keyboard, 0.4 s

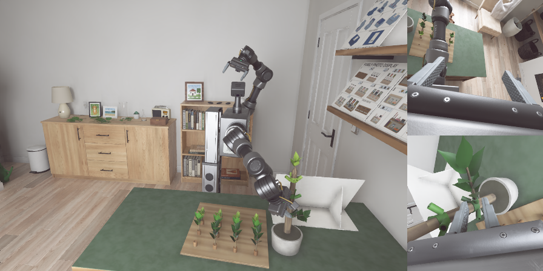R 360 598 903, 60 72 35, -43 66 -61, 26. L 179 94 1576, -48 59 -65, -88 -35 33, 110. Base. Camera 1627, 0 29 96, 100 -1 0

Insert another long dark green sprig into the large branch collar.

R> a88 r23 s6 k6 q2
